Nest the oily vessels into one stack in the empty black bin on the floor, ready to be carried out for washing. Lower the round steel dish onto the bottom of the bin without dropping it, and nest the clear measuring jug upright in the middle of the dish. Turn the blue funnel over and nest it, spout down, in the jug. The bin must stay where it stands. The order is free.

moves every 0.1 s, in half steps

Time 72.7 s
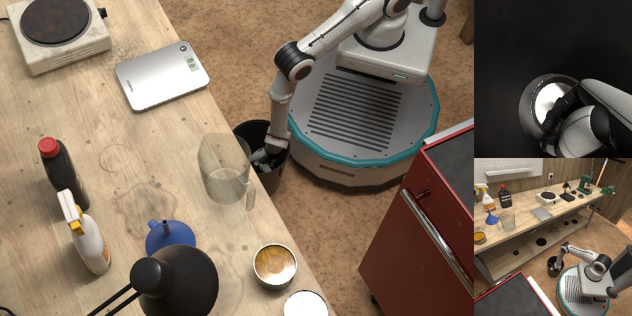C560 R531999528528587459440549563014t524545678i534578678m509583680r486561581l470559573e545854540

Rt498496500
Rt498495500
Rt498495500
Rt499495500
Rt499497500
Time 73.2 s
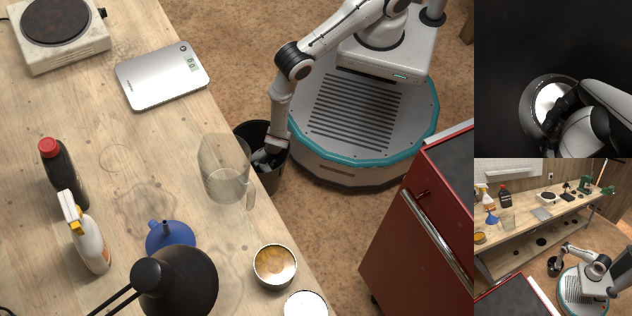C560 R532999528528587459440549563021t521538678i534578678m509583680r486561581l470559573e545854540

hold
R498502494m500501500
R498494494e498496511
R496482495t500501500e498484511
R496468495t502501500e497472510
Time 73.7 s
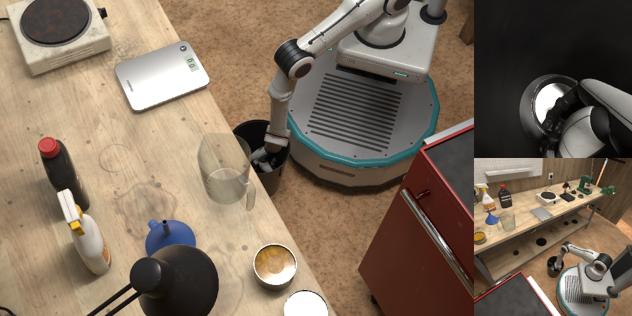C560 R531999527528586458441550563022t521539678i534579678m509585681r486561581l470559573e544852541

R497458497t501501500e496460506
R497448499t500499500e494450502
R500450500e496450501
R500454500t499502500e498456501
R500460500t500505499e501460502
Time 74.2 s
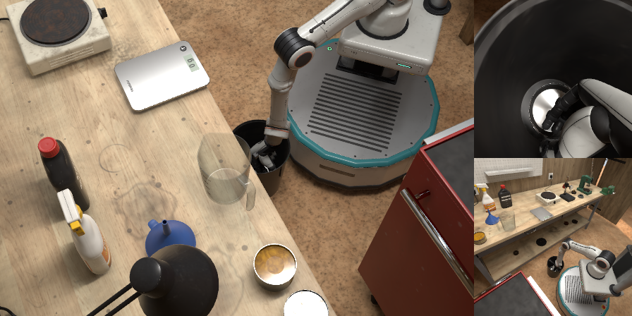C560 R531999527529586457441551563020t521539678i534578678m509584680r486561581l470559573e544840541

R499456498t500505499e499458503
R502454499t500504499e498456501
R500458500e498458501
R501466502e501466502
R500466500t500501500e501468502
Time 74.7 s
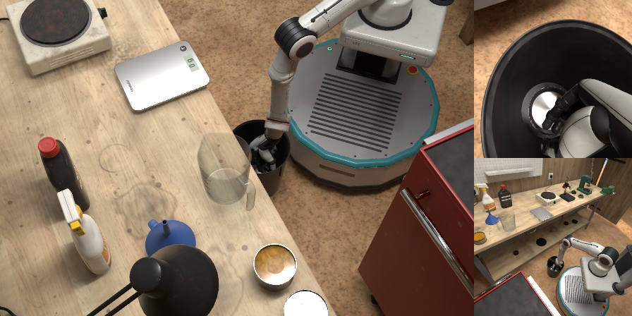C560 R531999527529586457441551563015t521544676i534578678m509584680r486561581l470559573e544829541

R500462500e501464502
R500458500e501460502
R502454499e500454500
R502456499e500458500
R500456500e498456501
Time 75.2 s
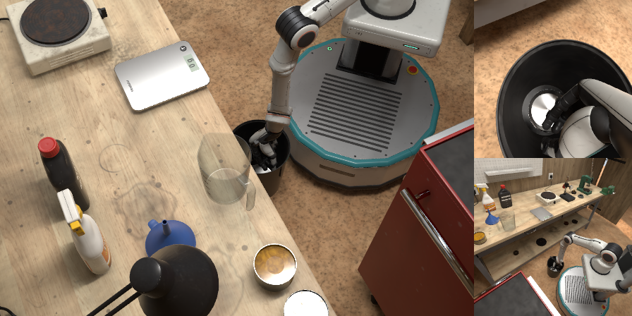C560 R531991527529586457441551563015t521545677i534578678m509584680r486561581l470559573e544818541

R500460500e499460503
R500460500e501462502
R500458500e501458502
R500454500e498456501
R503460501e498462501
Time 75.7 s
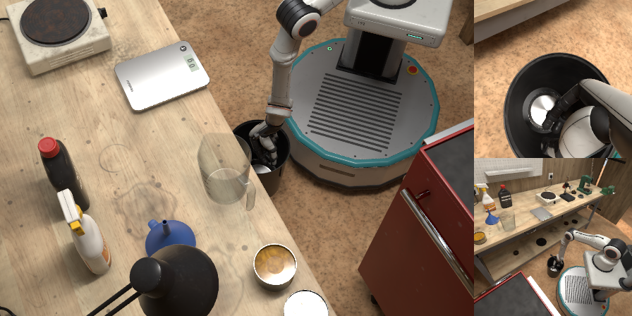C560 R531980527529586457441551563015t521545677i534578678m509584680r486561581l470559573e544807541

R500464500e501466502
R500466500e503468503
R500470500e504472505
R503480501e503480503
R500488500
